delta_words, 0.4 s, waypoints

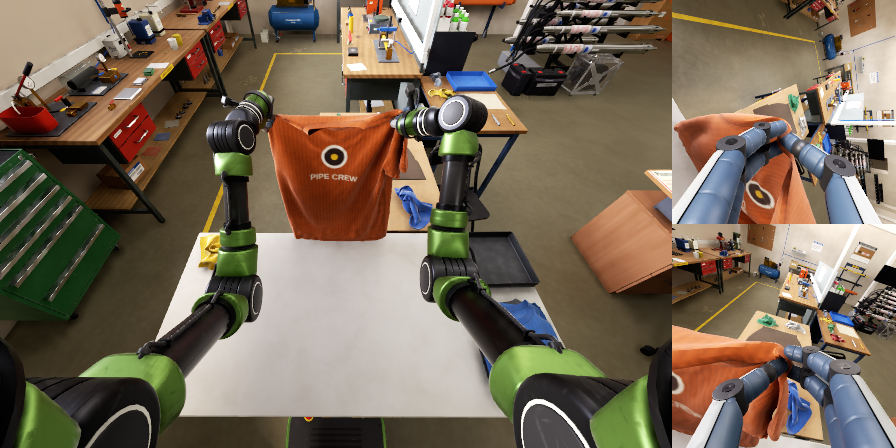R 195 388 699, 0 37 93, 93 -34 14, 0, tips 0 -3 144, 12 8 145, -12 6 147. L -193 388 701, 0 56 83, 38 -77 52, 0, tips 0 4 145, 12 -5 147, -12 -4 146. Base. Head 0 52. Camera 1042, 0 79 62, 100 0 0

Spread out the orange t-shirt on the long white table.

R right 0 open 1t500528481i500479489m500475486 L right 0 tipaway 0 open 1t500470479i500526484m500524486 B500500500 E500500
